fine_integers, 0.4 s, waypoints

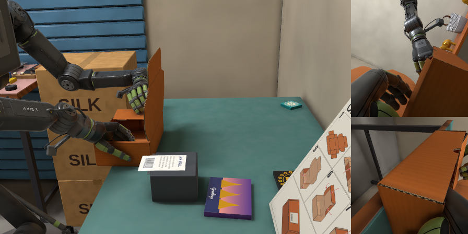R 515 -146 809, 75 -11 -65, 0 99 -16, 4, tips 12 34 124, 21 54 125, 3 53 125, -12 51 121, -27 53 109. L 526 83 853, 42 -65 -63, 27 75 -60, 47, tips 14 -16 124, 21 -80 126, 4 -77 125, -12 -74 122, -27 -76 110. Base. Camera 760 -1042 1297, -10 92 -38, 99 9 -5
51465,-14608,80897,-839,22825,-1872,403,1150,3438,12402,2111,5427,12492,340,5254,12477,-1174,5075,12076,-2749,5270,10881,52587,8270,85274,1436,24447,-9448,4705,1380,-1611,12397,2073,-7972,12551,419,-7661,12506,-1224,-7402,12198,-2743,-7583,10961,0,0,0

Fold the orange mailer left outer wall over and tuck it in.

51262,-14839,79737,-927,22830,-1870,0,1868,6518,11056,2013,4157,11877,421,4624,12090,-1186,4788,11937,-2727,5335,10877,52279,8383,84160,1200,25756,-7854,3412,1401,-2379,12326,2151,-7131,12469,422,-7280,12504,-1223,-6949,12195,-2746,-7180,10961,-17,-3,3
